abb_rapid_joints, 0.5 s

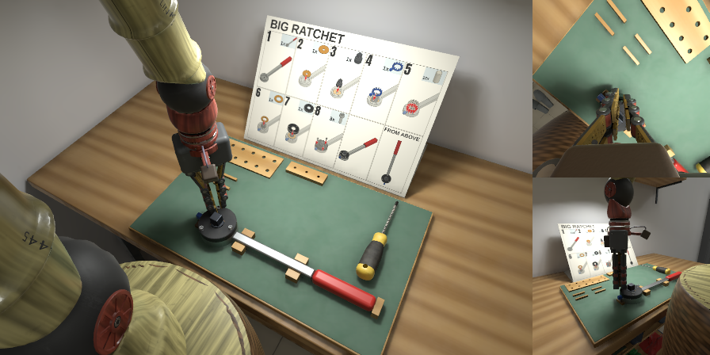R joints -16 -4 41 122 0 21 -31, 358 94 66, 0 0 -100, 73 -68 0, 8. Torso joints 258. Camera 18 -244 654, 56 35 -75, 47 -88 -6
MoveAbsJ [-16.0,-4.0,41.3,121.8,-0.4,21.0,-30.9], vmax, fine, tool0;
g_MoveTo 7.8;
Set_torso [258.4];

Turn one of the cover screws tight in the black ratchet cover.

MoveAbsJ [-15.7,-3.9,41.3,121.5,-0.3,21.4,-13.6], vmax, fine, tool0;
g_MoveTo 0.0;
